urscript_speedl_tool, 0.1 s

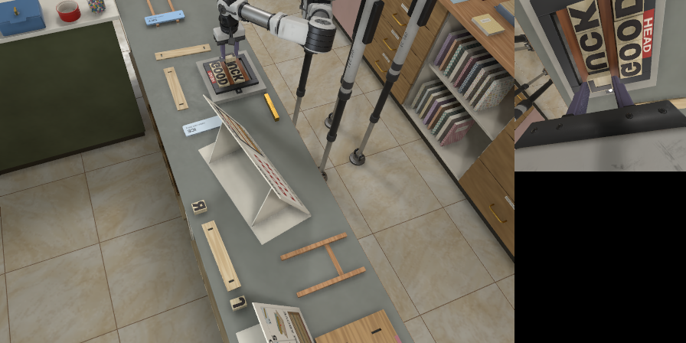R -63 1134 1262, 0 100 0, -93 0 -37, 41. Base. Camera 1212, 3 84 53, 100 -4 0

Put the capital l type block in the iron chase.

speedl(in_tool([-0.008, -0.006, 0.020, 0.00, 0.00, 0.00]), a=5)
rq_move(174)
set_base([0.000, 0.000, 0.00])
